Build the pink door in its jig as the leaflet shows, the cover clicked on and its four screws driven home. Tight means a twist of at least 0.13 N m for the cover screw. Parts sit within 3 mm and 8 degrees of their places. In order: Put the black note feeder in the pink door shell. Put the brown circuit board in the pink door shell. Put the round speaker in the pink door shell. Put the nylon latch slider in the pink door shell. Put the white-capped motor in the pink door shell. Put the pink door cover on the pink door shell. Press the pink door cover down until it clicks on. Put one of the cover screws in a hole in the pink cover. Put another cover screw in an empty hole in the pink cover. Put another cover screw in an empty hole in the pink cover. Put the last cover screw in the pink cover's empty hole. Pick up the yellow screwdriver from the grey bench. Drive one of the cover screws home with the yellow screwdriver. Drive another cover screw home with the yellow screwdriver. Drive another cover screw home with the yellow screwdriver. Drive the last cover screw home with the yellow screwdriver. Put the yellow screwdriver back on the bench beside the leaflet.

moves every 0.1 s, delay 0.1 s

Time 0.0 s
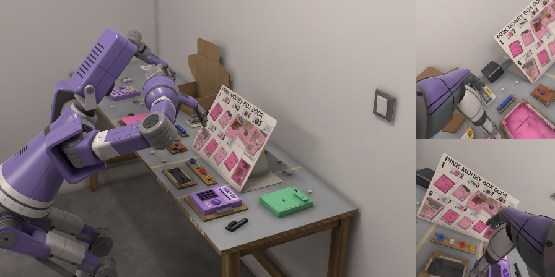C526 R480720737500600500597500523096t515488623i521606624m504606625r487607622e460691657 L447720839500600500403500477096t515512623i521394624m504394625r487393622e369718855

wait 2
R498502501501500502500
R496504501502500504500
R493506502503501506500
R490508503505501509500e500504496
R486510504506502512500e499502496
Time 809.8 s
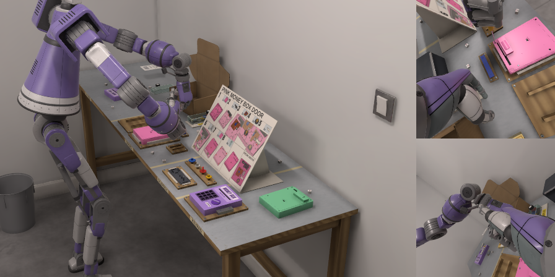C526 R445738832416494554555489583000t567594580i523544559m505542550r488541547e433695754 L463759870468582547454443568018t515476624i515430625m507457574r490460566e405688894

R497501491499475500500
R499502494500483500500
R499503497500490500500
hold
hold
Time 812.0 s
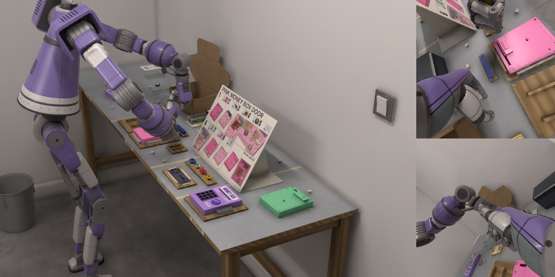C526 R449741838445496584583487554000t567594580i523544559m505542550r488541547e423697745 L463759870468582547454443568018t515476624i515430625m507457574r490460566e405688894

R509507507501530503500
R509508506502530504500
R510507505503529504500
R509508503503525504500
R508507502503522504500
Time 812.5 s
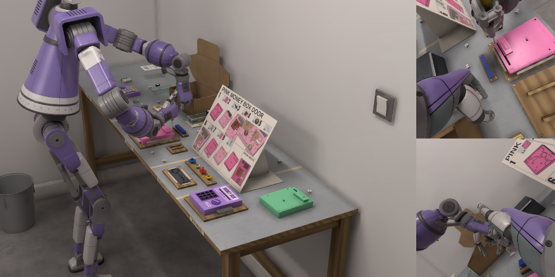C526 R456741842493496600599486507000t567594580i523544559m506542550r488541547e409706742 L463759870468582547454443568018t515476624i515430625m507457574r490460566e405688894

R506507501503517503500
R503507501503510503500
hold
hold
hold
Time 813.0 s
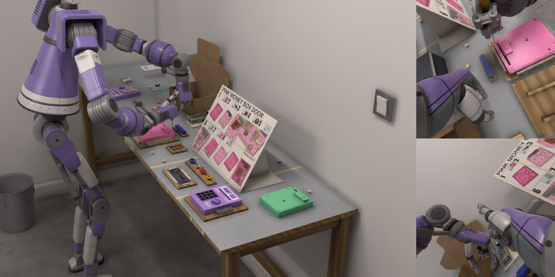C526 R459742843512497599598486488000t567594580i523544559m506542550r488541547e403710743 L463759870468582547454443568018t515476624i515430625m507457574r490460566e405688894

R500499497
R502492496
R502491497
R501494499
hold
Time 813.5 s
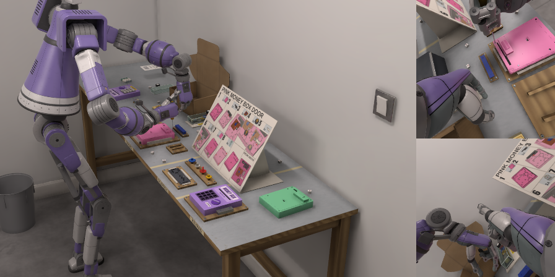C526 R460739842512495599599489487000t567594580i523544559m505542550r488541547e402709742 L463759870468582547454443568018t515476624i515430625m507457574r490460566e405688894

hold
R494498499501485500500
R487497497501469499500
R485498492500458499500
R484501490500452500500
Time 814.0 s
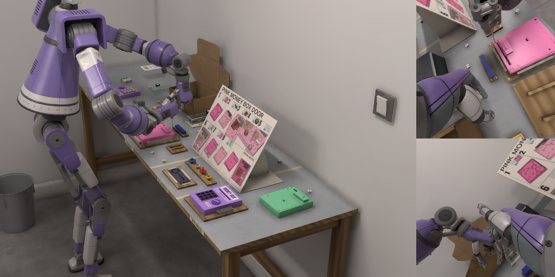C526 R455738841485493599598488514000t567594580i523544559m505542550r488541547e415700741 L463759870468582547454443568018t515476624i515430625m507457574r490460566e405688894

R484501486499448500500
R485501483498446500500
R489501482497452500500
R493501485498460500500
R496502489499471500500
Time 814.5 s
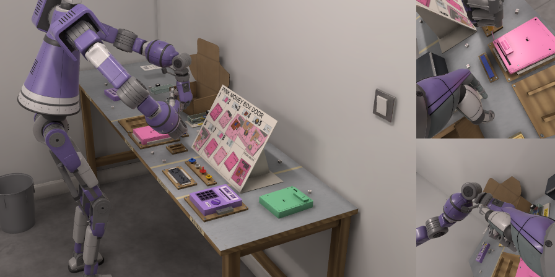C526 R446738833419494558558488580000t567594580i523544559m505542550r488541547e431696752 L463759870468582547454443568018t515476624i515430625m507457574r490460566e405688894

R498504493499480500500
R499503495500488500500
R500501498500495500500
hold
hold
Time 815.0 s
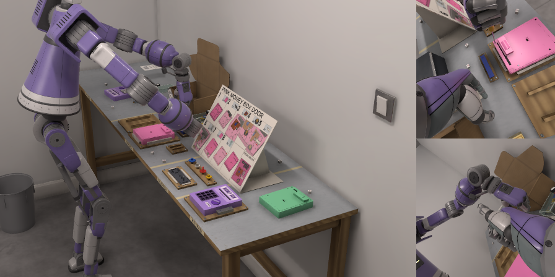C526 R444739828405494529530489595000t567594580i523544559m505542550r488541547e437698765 L463759870468582547454443568018t515476624i515430625m507457574r490460566e405688894

R500502500
R500504500
R498507500
R497508499500501500500
R498505501500506500500
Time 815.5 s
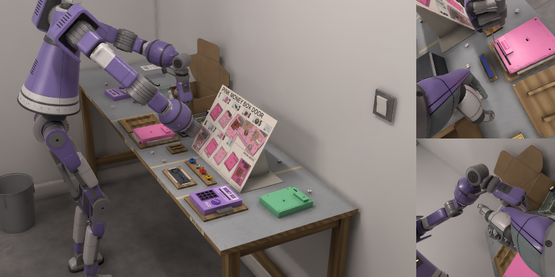C526 R444741828405494530530489595000t567594580i523544559m505542550r488541547e437699766 L463759870468582547454443568018t515476624i515430625m507457574r490460566e405688894

R499504504500512501500
R500505506500517502500
R500506507500520502500
R500507507499520502500
R500507506499517503500
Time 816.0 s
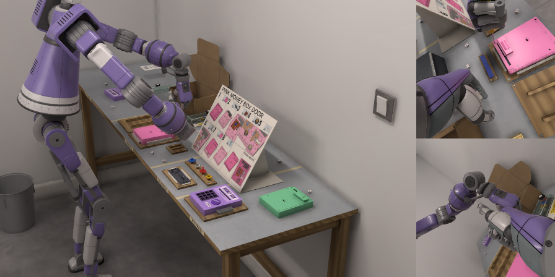C526 R445741832415496553553487584000t567594580i523544559m506542550r488541547e431698755 L463759870468582547454443568018t515476624i515430625m507457574r490460566e405688894

R500507503500511504500
hold
hold
hold
R500507501501506505500
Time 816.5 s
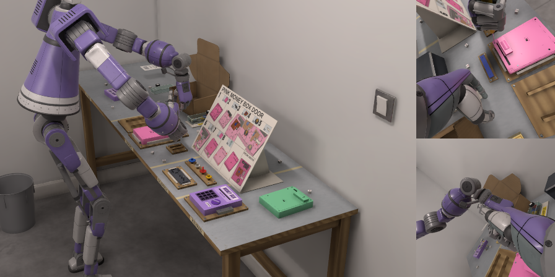C526 R445742834422498563562487577000t567594580i523544559m506542550r488541547e429697752 L463759870468582547454443568018t515476624i515430625m507457574r490460566e405688894

R502507504501512505500e493503494
R503507505501518505500
R504507506501522505500
R505507506502524505500
R505507506502523505500
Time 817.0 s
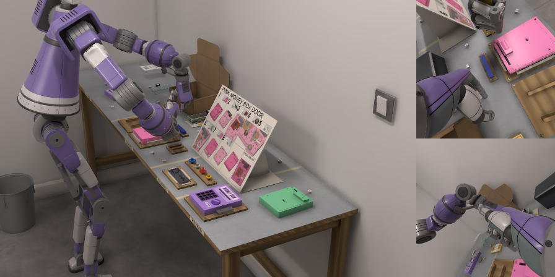C526 R447742837438498579578487561000t567594580i523544559m506542550r488541547e425697746 L463759870468582547454443568018t515476624i515430625m507457574r490460566e405688894

R506507506502523505500
R506507506503523505500
R505507504503520504500
R504507503503516504500
R502507501503510504500
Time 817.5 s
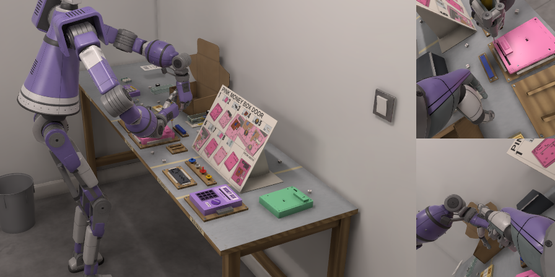C526 R453742841475497597596486524000t567594580i523544559m506542550r488541547e414702741 L463759870468582547454443568018t515476624i515430625m507457574r490460566e405688894

hold
hold
hold
R502499498
R504492497
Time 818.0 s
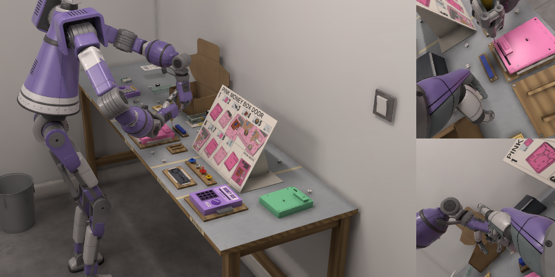C526 R454742841481497598597486519000t567594580i523544559m506542550r488541547e413702741 L463759870468582547454443568018t515476624i515430625m507457574r490460566e405688894

R504491498
R502494499
hold
hold
R499502500
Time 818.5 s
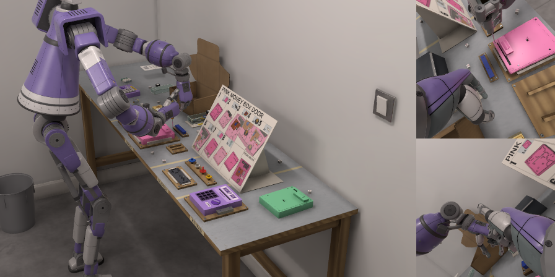C526 R455739841481494598598489518000t567594580i523544559m505542550r488541547e413701740 L463759870468582547454443568018t515476624i515430625m507457574r490460566e405688894

R499503500
R500503500
R500504500
R498507501
R497508501500501501500
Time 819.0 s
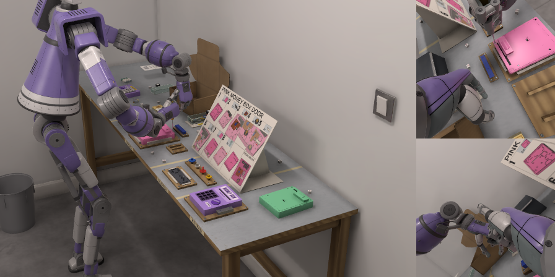C526 R455740841481494598598489518000t567594580i523544559m505542550r488541547e413702741 L463759870468582547454443568018t515476624i515430625m507457574r490460566e405688894

R500506502500506501500
R504505502500512501500
R506505503500518501500
R508505503501522501500
R509506502502525501500
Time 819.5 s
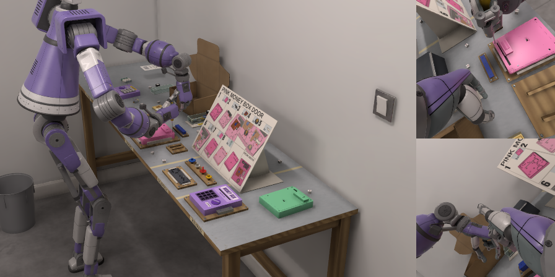C526 R457741842500495600599488499000t567594580i523544559m505542550r488541547e403709743 L463759870468582547454443568018t515476624i515430625m507457574r490460566e405688894

R509507502502526501500e463529521
R509507501502524501500e466526524
R508508499502520502500
R504508499503512502500
R500507499503505502500
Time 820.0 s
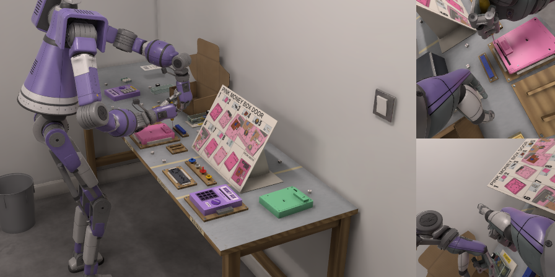C526 R464741842539496592591487461000t567594580i523544559m505542550r488541547e388720752 L463759870468582547454443568018t515476624i515430625m507457574r490460566e405688894

R499507499
hold
R499507500504501501500
R501507499504506501500
R503507498504511501500
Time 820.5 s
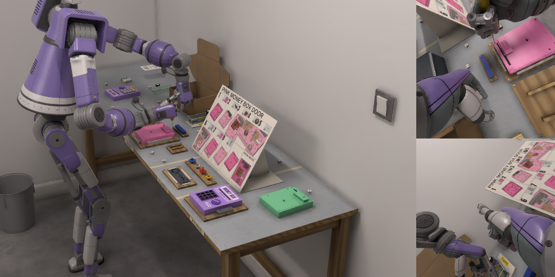C526 R464741842542496591590487458000t567594580i523544559m505542550r488541547e386721753 L463759870468582547454443568018t515476624i515430625m507457574r490460566e405688894

R505507497504516501500
R507507497504519500500
R507507496504521500500
R507507495504521500500
R506507495504519500500
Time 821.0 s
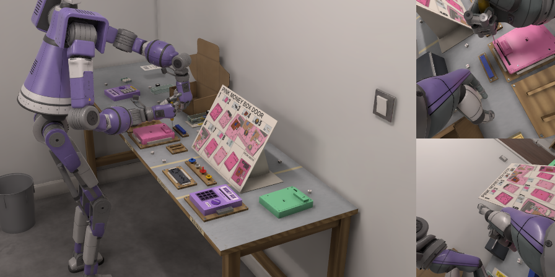C526 R469741840567496574573487433000t567594580i523544559m506542550r488541547e376728768 L463759870468582547454443568018t515476624i515430625m507457574r490460566e405688894

R505507496504515500500
hold
R501507498504503499500
R500507499
hold
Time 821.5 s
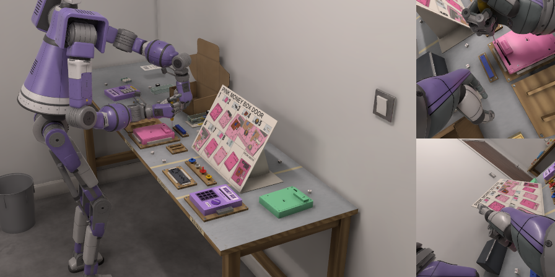C526 R471741838578497562561487422000t567594580i523544559m506542550r488541547e374730774 L463759870468582547454443568018t515476624i515430625m507457574r490460566e405688894

R499506499
R500499497
R499492496504499498500e503498491
R496489499503487498500
R491491504502473499500
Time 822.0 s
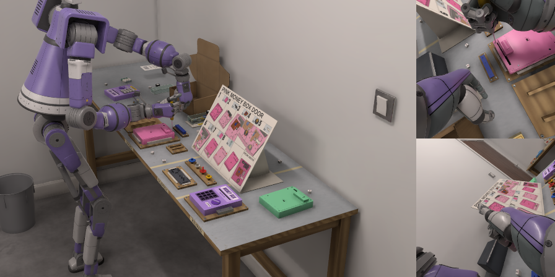C526 R470739838574495567566489426000t567594580i523544559m505542550r488541547e375729769 L463759870468582547454443568018t515476624i515430625m507457574r490460566e405688894

R484496507501458499500
R479499507501448499500
R478501503500444500500
R479502498499446501500
R482502494499452501500
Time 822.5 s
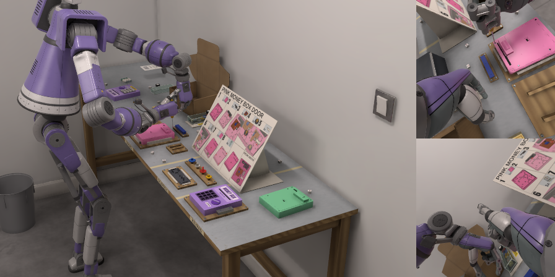C526 R457738842496493600599488503000t567594580i523544559m505542550r488541547e406706741 L464759870468582547454443568018t515476624i515430625m507457574r490460566e405688894

R485501491499460500500
R488503492499468500500
R492505494499478500500
R496504497499488500500
R498501500
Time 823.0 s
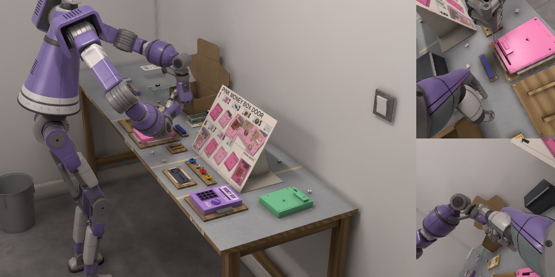C526 R450739838450494586586489549000t567594580i523544559m505542550r488541547e421697743 L463759870468582547454443568018t515476624i515430625m507457574r490460566e405688894

hold
hold
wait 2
R500501500
R500503500
R499506500
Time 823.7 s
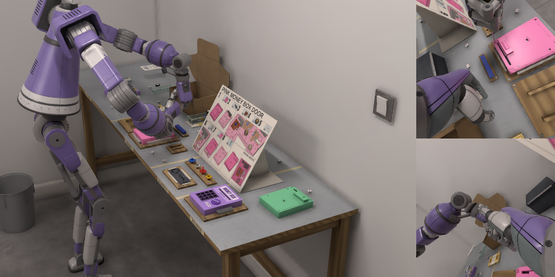C526 R450740838449494586586489550000t567594580i523544559m505542550r488541547e422697744 L463759870468582547454443568018t515476624i515430625m507457574r490460566e405688894

R498508501
R499506502500505501500
R502504503500512501500
R505504504501517501500
R507504505501520501500
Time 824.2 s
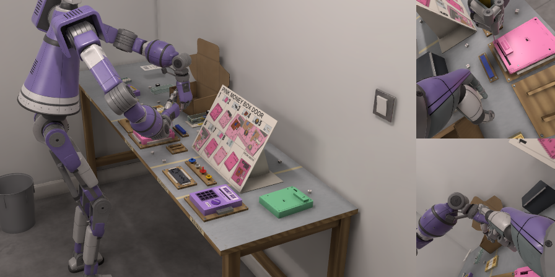C526 R451741840462494592592489537000t567594580i523544559m505542550r488541547e418700743 L463759870468582547454443568018t515476624i515430625m507457574r490460566e405688894

R507504504501520501500
R506504503501518501500
R503504501501511502500
hold
hold
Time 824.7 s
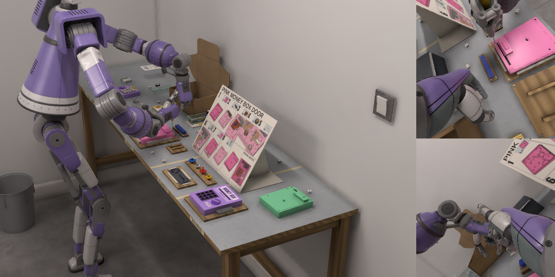C526 R455741841484495599598488515000t567594580i523544559m505542550r488541547e410704741 L463759870468582547454443568018t515476624i515430625m507457574r490460566e405688894

R502504501502507501500
R504505502502514501500e483515505
R505506502501516502500
R505506501501515502500
hold
